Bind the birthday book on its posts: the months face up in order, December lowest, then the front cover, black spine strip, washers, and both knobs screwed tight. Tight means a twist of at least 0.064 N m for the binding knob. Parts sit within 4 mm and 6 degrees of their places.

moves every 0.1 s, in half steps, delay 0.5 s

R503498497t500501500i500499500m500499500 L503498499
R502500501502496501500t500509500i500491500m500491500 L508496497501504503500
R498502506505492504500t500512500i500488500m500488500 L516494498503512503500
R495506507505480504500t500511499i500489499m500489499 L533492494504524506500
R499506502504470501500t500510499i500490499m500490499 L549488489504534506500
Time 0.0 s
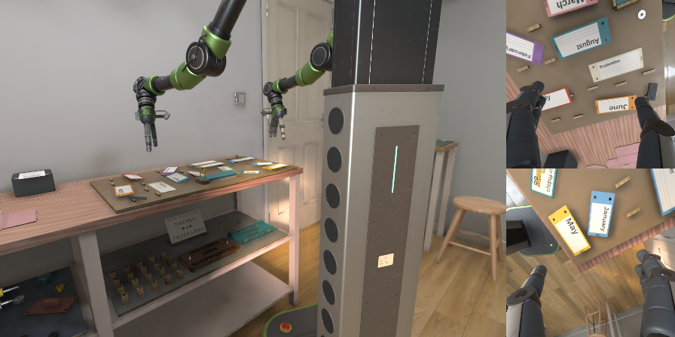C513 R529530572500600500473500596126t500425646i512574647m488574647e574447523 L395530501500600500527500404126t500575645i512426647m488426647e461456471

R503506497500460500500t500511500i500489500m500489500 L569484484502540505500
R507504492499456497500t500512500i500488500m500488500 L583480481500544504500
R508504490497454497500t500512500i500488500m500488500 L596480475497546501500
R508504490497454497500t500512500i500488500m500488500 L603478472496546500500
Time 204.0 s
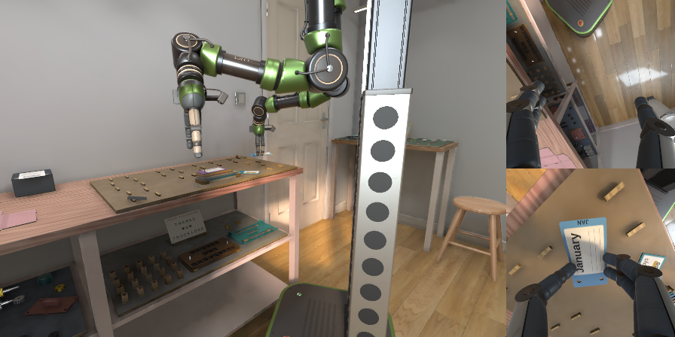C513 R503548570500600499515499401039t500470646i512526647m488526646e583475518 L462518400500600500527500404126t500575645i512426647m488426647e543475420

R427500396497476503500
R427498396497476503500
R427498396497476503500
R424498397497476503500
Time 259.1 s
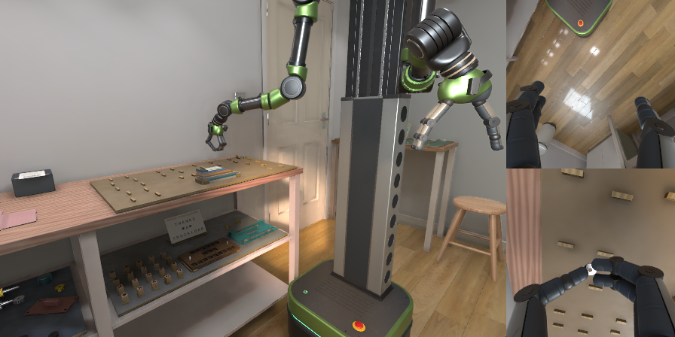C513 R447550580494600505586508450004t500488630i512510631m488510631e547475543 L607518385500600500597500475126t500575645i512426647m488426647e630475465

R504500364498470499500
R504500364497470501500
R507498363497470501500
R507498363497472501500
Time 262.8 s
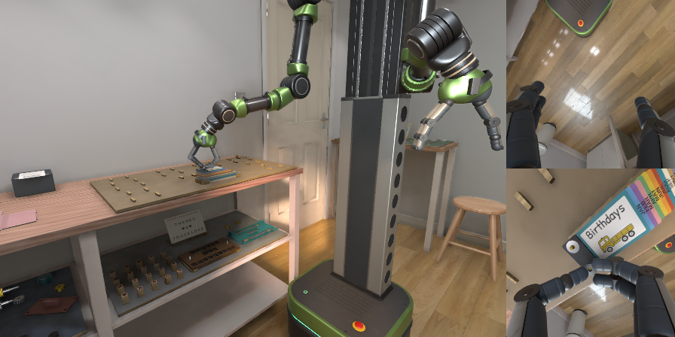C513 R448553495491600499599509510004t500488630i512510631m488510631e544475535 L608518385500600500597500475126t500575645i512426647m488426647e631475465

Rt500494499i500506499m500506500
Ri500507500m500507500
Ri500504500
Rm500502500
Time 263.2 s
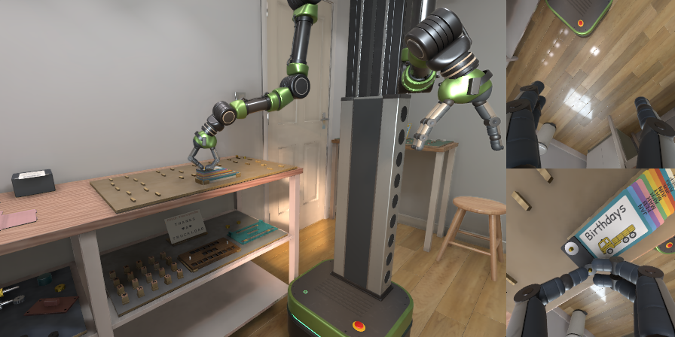C513 R448554495491600499599509509004t500488630i512510631m488510631e543475535 L608518385500600500597500475126t500575645i512426647m488426647e631475465

hold
hold
hold
hold
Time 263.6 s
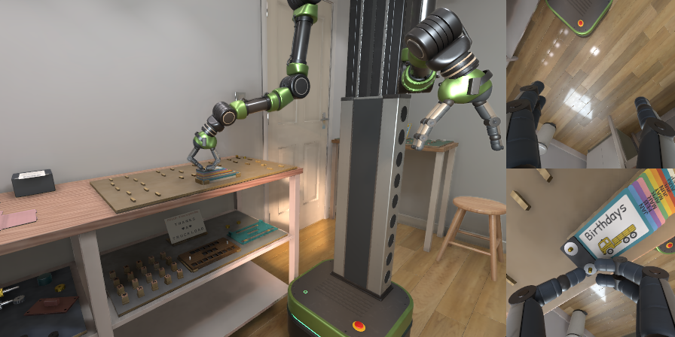C513 R448555495491600499599509509015t500483629i512516631m488515631e543475535 L608518385500600500597500475126t500575645i512426647m488426647e631475465

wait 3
R502488501
R502478501
R502464501
R501456503
R501456503
R501464503
R502478501
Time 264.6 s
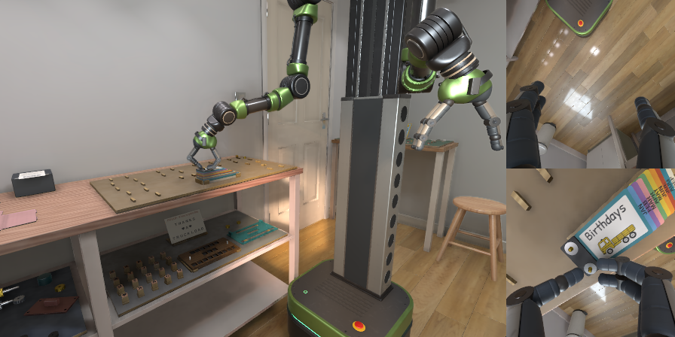C513 R448554495491600499599509509017t500482629i512516631m488517631e544475535 L608518385500600500597500475126t500575645i512426647m488426647e631475465

hold
R500496500
hold
hold
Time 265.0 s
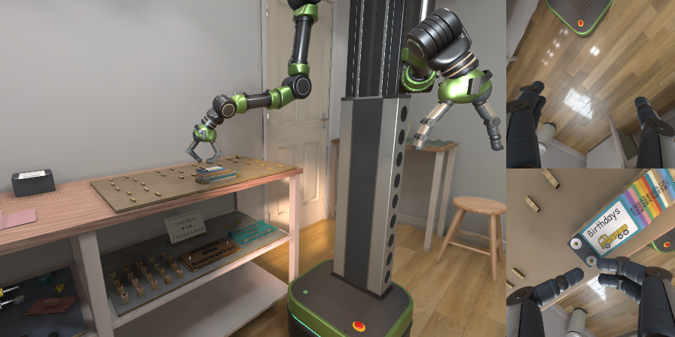C513 R448546495491600499599509509017t500482629i512516631m488517631e546475536 L608518385500600500597500475126t500575645i512426647m488426647e631475465

Ri500501500
Rt500493507i500507506m500507506
Rt500475516i500524515m500524515
Rt500456517i500544517m500544517
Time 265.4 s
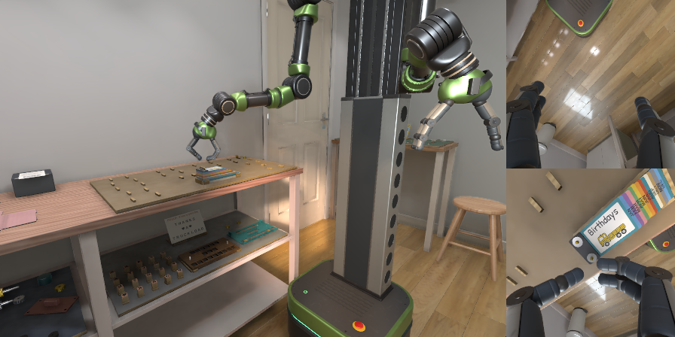C513 R448545495491600499599509510017t500482629i512516631m488517631e546475536 L608518385500600500597500475126t500575645i512426647m488426647e631475465

Rt500455509i500548509m500548509
Ri500533500
Rt500484497i500516497m500516497
Rt500493498
Rm500502499
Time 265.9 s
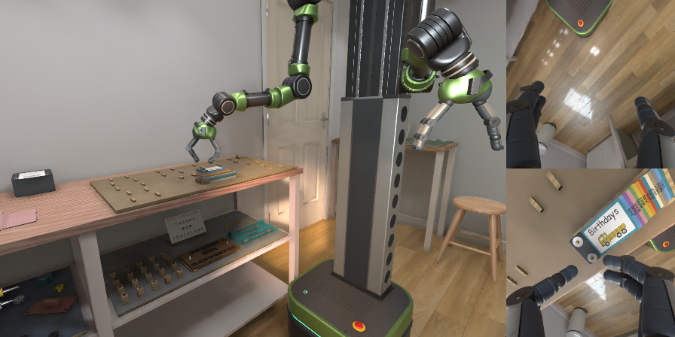C513 R448545495491600499599509509048t500467642i512532643m488532642e546475536 L608518385500600500597500475126t500575645i512426647m488426647e631475465

R502498505t500504500i500496500m500496500
R507498520498506499500t500512500i500488500m500488500
R512498541498512499500t500512500m500488500
R519500568498520499500t500511499i500490499m500489499
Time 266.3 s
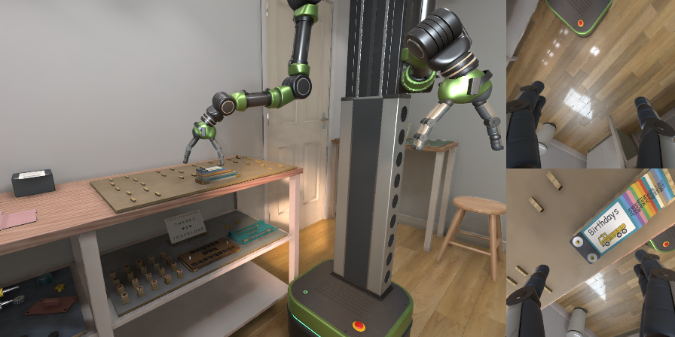C513 R448545495491600499599509509126t500427646i512573647m488573647e546475536 L608518385500600500597500475126t500575645i512426647m488426647e631475465

R524500587499526497500t500511500i500489500m500489500
R528500599499530497500t500512500i500489500m500489500
R527498605499532497500t500512500i500488500m500488500
R528500608499532497500t500511500i500489500m500488500
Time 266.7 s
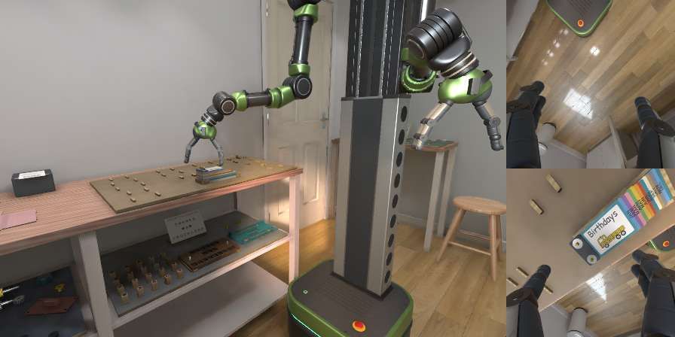C513 R449545497491600499599509507110t500436646i512563647m488563647e547475537 L608519385500600500597500475126t500575645i512426647m488426647e631475465

R529500611499534497500t500512500i500488500m500488500
R529500611499534497500t500512500i500488500m500488500
R529500611498534499500t500512500i500488500m500488500
R529500611498534499500t500512500i500488500m500488500
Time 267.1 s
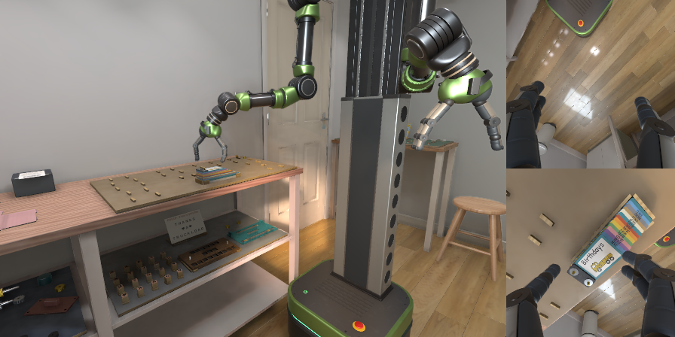C513 R453545513493600499599507490083t500450646i512550647m488550647e555476541 L608518385500600500597500475126t500575645i512426647m488426647e631475465

R531500611499534497500t500512500i500488500m500488500
R531498611501534498500t500511500i500488500m500488500
R529498612501534498500t500503499i500497499m500497499
R529500612501534498500t500506498i500495499m500495499
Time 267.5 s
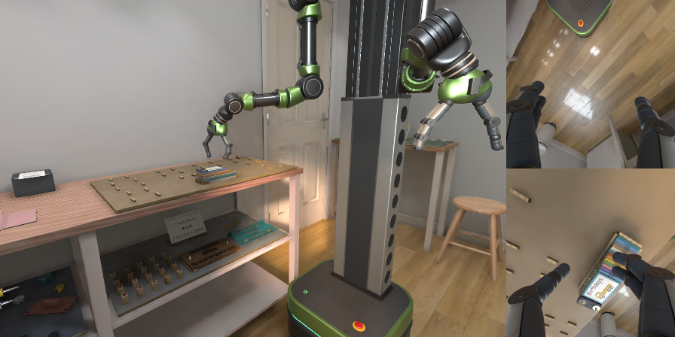C513 R458545532494600499595505470054t500464646i512536647m488535647e562475542 L608518385500600500597500475126t500575645i512426647m488426647e631475465

R529500611501532498500t500501500i500499500m500499500
R529500611501532498500t500504500i500496500m500496500
R529500611501534498500t500504499i500496499m500497499
R529500612501534498500t500501500i500499500m500499500
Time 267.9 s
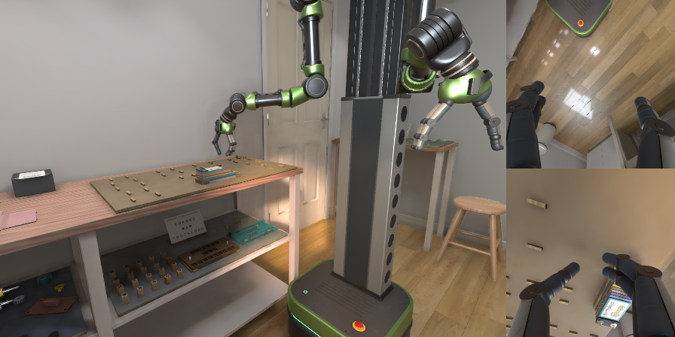C513 R463545552495600499587504451029t500477646i512524647m488523647e566475541 L608518385500600500597500475126t500575645i512426647m488426647e630475465

R529500612500534496500t500498501i500500501
R531500611500534496500i500500501
R531500611501534496500
R529498611501534498500
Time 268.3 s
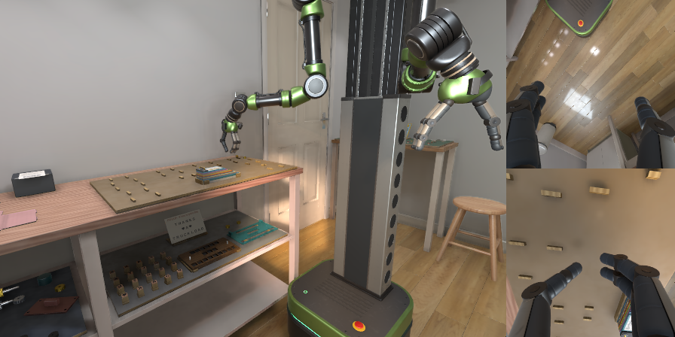C513 R468545571496600499576503435023t500480645i512520646m488520646e566475538 L608518385500600500597500475126t500575645i512426647m488426647e630475465

R529498612501534498500
R529500612501534498500
R529502611501534496500
R529508606501532496500
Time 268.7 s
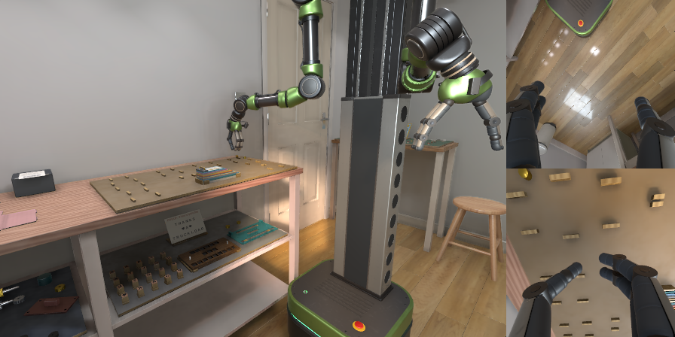C513 R474545590497600499561501420024t500479646i512520647m488520646e561475538 L608518385500600500597500475126t500575645i512426647m488426647e630475465

R529514602501532496500
R525530589501530498500
R521544573501528498500
R514550546503524499500
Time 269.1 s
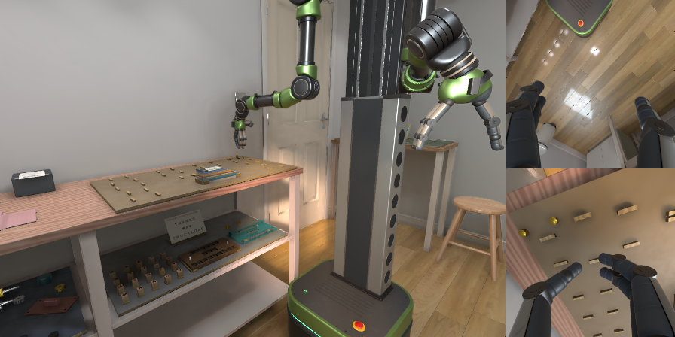C513 R479546609498600499543500410024t500479646i512520647m488520646e554476541 L608518385500600500597500475126t500575645i512426647m488426647e630475465

R508548524503518499500
R503534508
R501520503
hold
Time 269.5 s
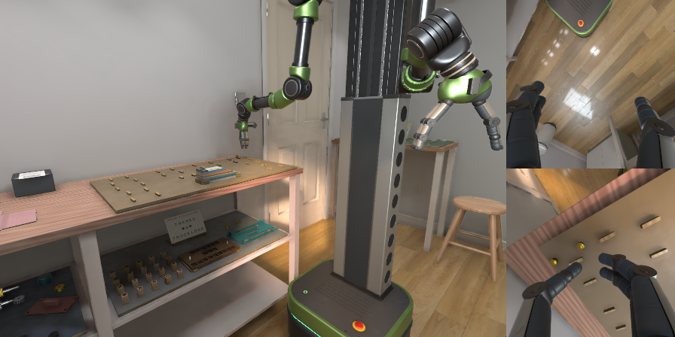C513 R483550625500600499526499403024t500479646i512520647m488520646e547475549 L608518385500600500597500475126t500575645i512426647m488426647e630475465

hold
hold
hold
hold
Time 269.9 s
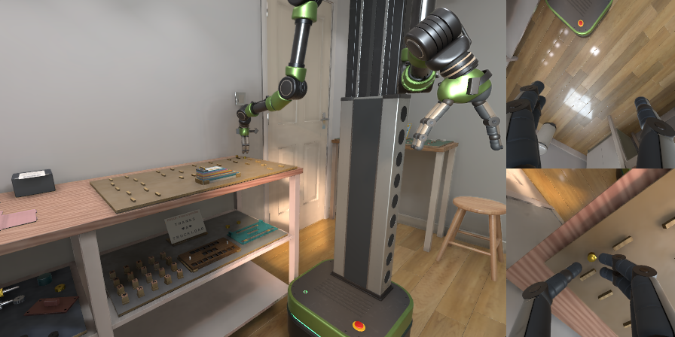C513 R484557629500600500518500402024t500479646i512520647m488520646e544474552 L607518386500600500597500475126t500575645i512426647m488426647e630475465

R503500499
hold
hold
R503498499
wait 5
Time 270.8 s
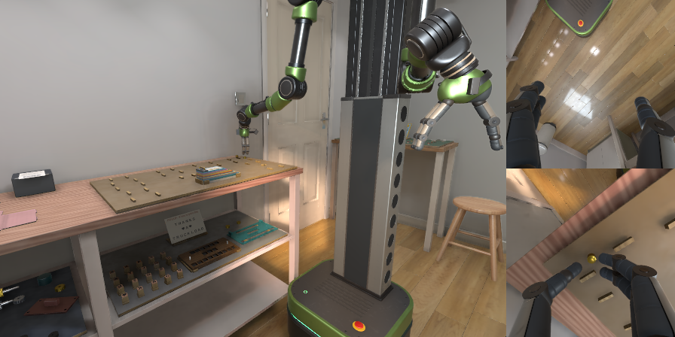C513 R484558628500600500518500402024t500479646i512520647m488520646e544474552 L608518385500600500597500475126t500575645i512426647m488426647e630475465

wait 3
R500514500
R499526502
R499532502
R499528502
R500522500
R502514501
R503508499
hold
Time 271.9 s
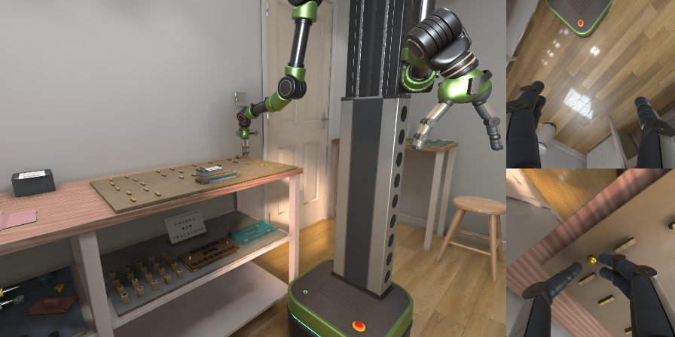C513 R484561628500600500518500402024t500479646i512520647m488520646e543474553 L608518385500600500597500475126t500575645i512426647m488426647e630475465

hold
Rt500505500i500495500m500497500
R502500501m500496500
Rt500506500i500494500m500496501
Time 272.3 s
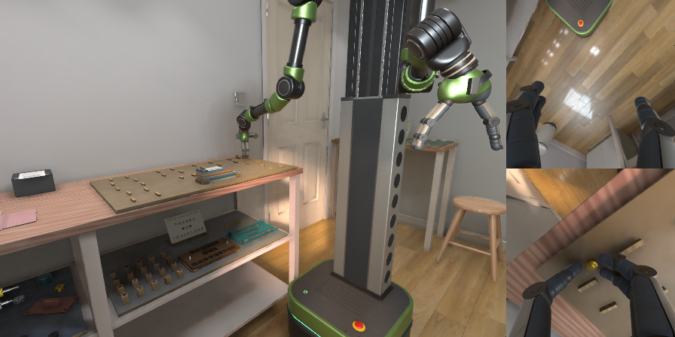C513 R484564628500600500518500402024t500479646i512520647m488520646e542474554 L607518385500600500597500475126t500575645i512426647m488426647e630475465

Rt500506500i500494500m500496501
Rt500506500i500494500m500495500
Rt500506500i500494500m500494500
Rt500507499i500494499m500494499
Rt500502499i500499499m500494499
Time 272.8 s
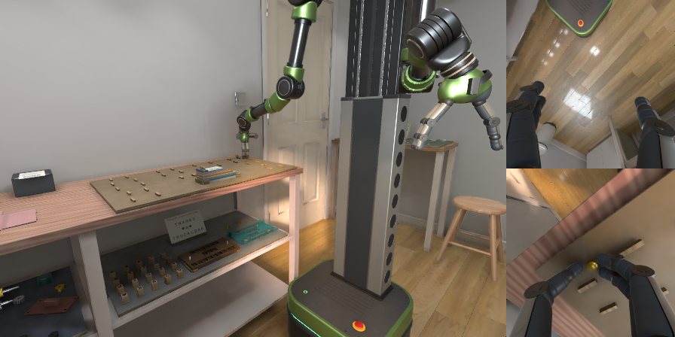C513 R484564629500600500518500402018t500482646i512516647m488517646e542474554 L608518385500600500597500475126t500575645i512426647m488426647e630475465

Rt500505498i500497499m500498499
Rt500508497i500495498m500496498
Rt500511495i500492497m500494497
Rt500511495i500492497
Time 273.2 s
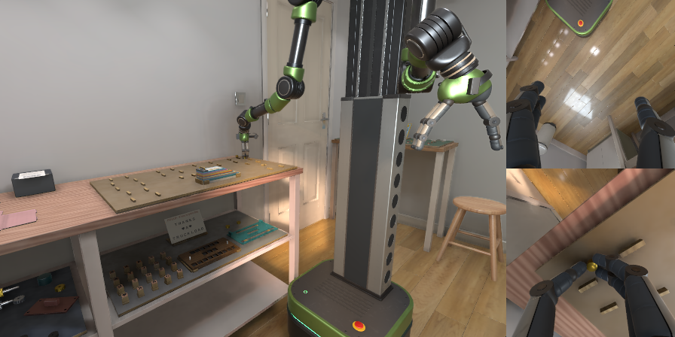C513 R484564629500600500518500402008t500486647i512510647m488512647e542474555 L608518385500600500597500475126t500575645i512426647m488426647e630475465

Rt500510496
R503494499m500493498
R502488501
R502482501
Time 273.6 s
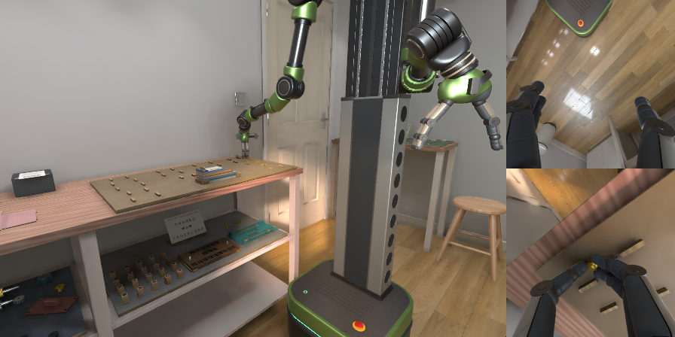C513 R484564629500600500518500402006t500487646i512510647m488511647e542474554 L608518385500600500597500475126t500575645i512426647m488426647e630475465

R502476501
R503476499
R500476500
R500482500
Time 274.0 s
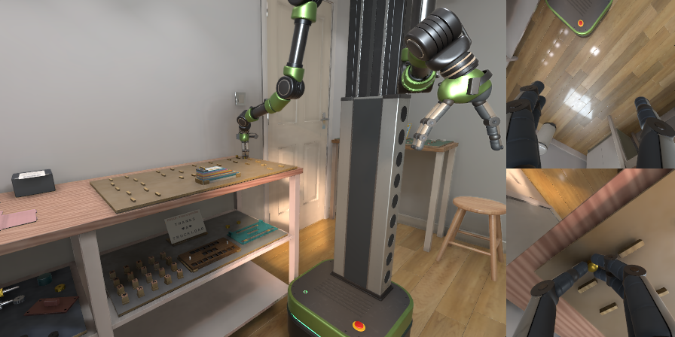C513 R484564628500600500518500402005t500488645i512510647m488511647e542474554 L608518385500600500597500475126t500575645i512426647m488426647e630475465

hold
R502496501
hold
hold
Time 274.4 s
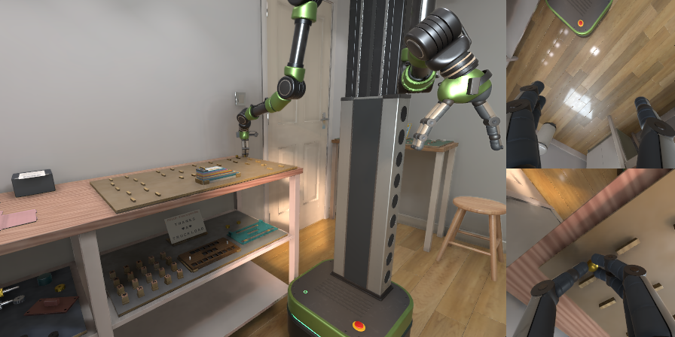C513 R484561628500600500518500402005t500488645i512510647m488511647e543474553 L608518385500600500597500475126t500575645i512426647m488426647e630475465

R501476498500494500500
R499452491500486500500
R491432468500476500500t500508497i500491496m500492496
R484428442500468500500
R474444412500462500500
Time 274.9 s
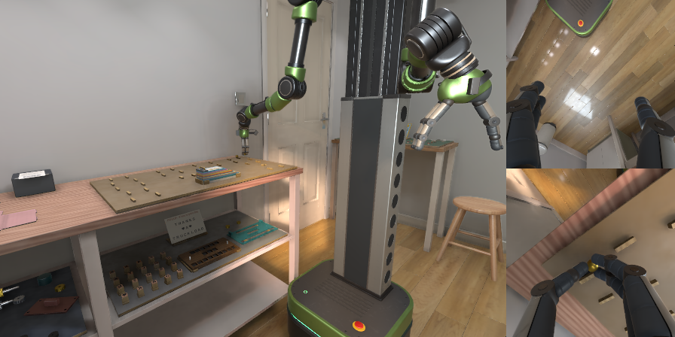C513 R484559628500600500518500402005t500488645i512510647m488511647e544474553 L608518385500600500597500475126t500575645i512426647m488426647e630475465

R469466393498458499500
R465486381498458499500
R464496378497458501500
R463500376497458501500
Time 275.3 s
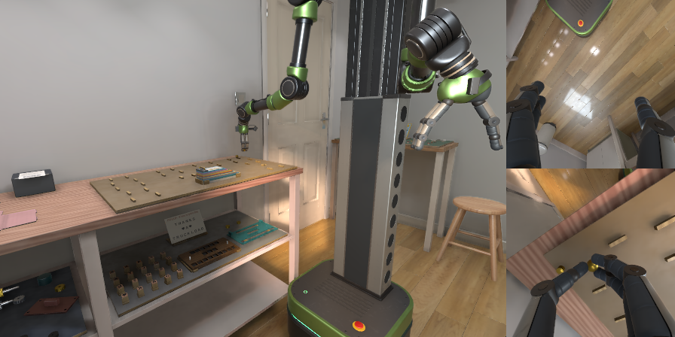C513 R482550624500600500530500405005t500488645i512509647m488511646e548475548 L607518386500600500597500475126t500575645i512426647m488426647e630475465

R463500376499458502500
R463500376499460502500
R465500376497460501500
R462500378497458501500
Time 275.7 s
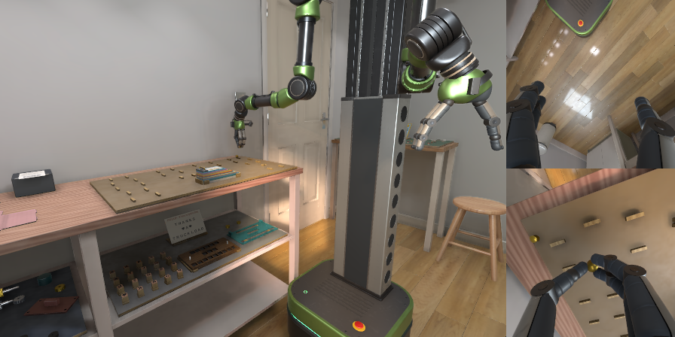C513 R476545605501600500552500415005t500488645i512509647m488511646e555476541 L608518385500600500597500475126t500575645i512426647m488426647e631475465

R462500378497458501500
R462500378497458501500
R463500376497458501500
R463500376497458501500
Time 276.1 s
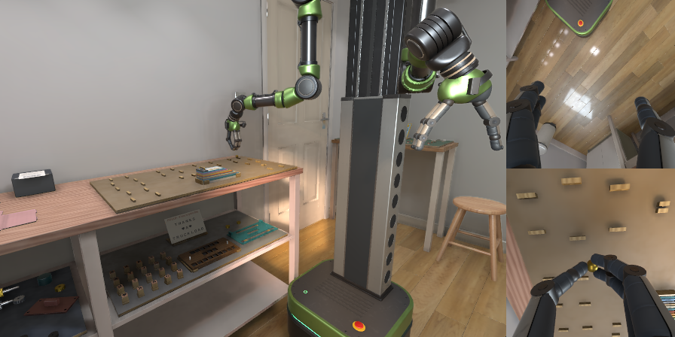C513 R469545583501600501572500430005t500488645i512509647m488511646e560475539 L608518385500600500597500475126t500575645i512426647m488426647e630475465

R460498377499458502500
R460498377499460502500
R460498377498460499500
R463500376498458499500
